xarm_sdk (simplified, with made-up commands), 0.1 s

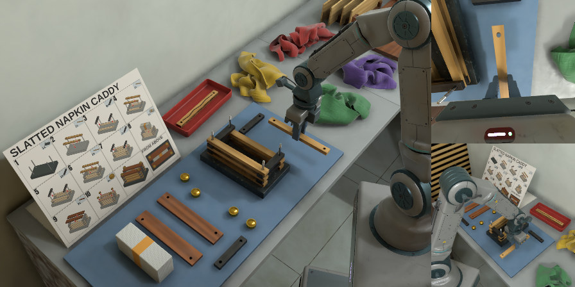R 355 -247 89, 1 -1 -100, -45 -89 0, 19. Base. Camera 350 760 1091, 17 -66 -73, -97 -24 0
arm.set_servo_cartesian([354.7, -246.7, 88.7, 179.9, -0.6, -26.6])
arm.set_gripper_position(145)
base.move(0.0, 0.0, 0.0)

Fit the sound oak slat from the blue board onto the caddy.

arm.set_servo_cartesian([380.3, -231.0, 134.4, 180.2, -0.4, -26.0])
arm.set_gripper_position(0)
